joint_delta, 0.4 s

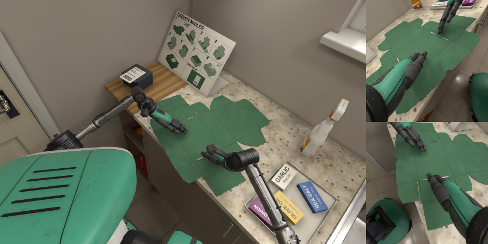R joints 61 65 -50 118 87 -77 35, 425 -164 942, -41 23 -88, 88 35 -32, 29, tips 55 104 74, 27 143 97, 4 152 103, -16 144 99, -40 121 88. L joints 58 30 -39 88 76 -86 -10, 524 84 916, -29 -9 -95, -57 82 10, 29, tips 55 -104 74, 27 -143 97, 4 -153 102, -18 -144 97, -40 -121 88. Torso joints 234. Base. Camera 6 -211 1708, 61 24 -76, 42 -90 5

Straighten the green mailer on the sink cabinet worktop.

R461594525513566517442499t501500501i500500500m498498502r494500498l499502497 L455510483623479495598498t500500500i500500500m500503503r501506506l499498497 B500500500
